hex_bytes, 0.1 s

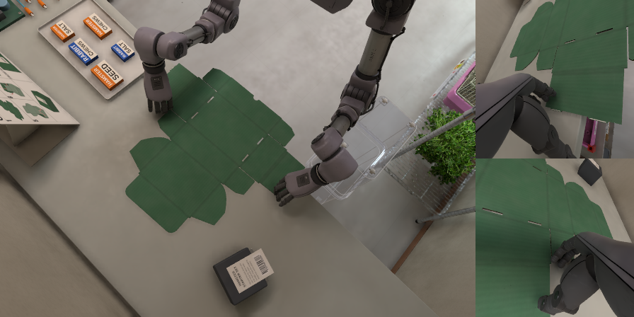R -107 1089 548, -11 98 17, 30 20 -93, 60, tips 15 10 125, 24 85 125, 5 85 125, -14 85 122, -36 85 109. L 331 1083 249, 21 97 -12, 98 -20 10, 96, tips 15 12 123, 26 -105 125, 5 -106 125, -16 -106 122, -40 -102 103. Base. Camera 1961, 13 95 30, 99 -13 0

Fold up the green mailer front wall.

7E57F97808008008007407FF8357F37F37E67F38007DA8008007DA80080D7DA8007D680C7848008008000008007DA80D80082680D80082680080082680080B81980C800800800
